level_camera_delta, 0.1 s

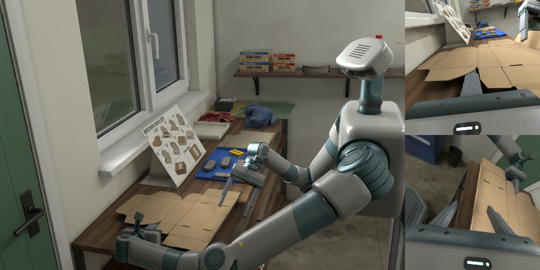R 72 783 1307, -46 65 -61, -89 -35 30, 90. L -213 804 1252, 23 30 92, 97 0 -24, 0. Base. Camera 821, -2 34 94, 100 6 0

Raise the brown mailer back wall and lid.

R498499510483498487500 L500500500 B500500500
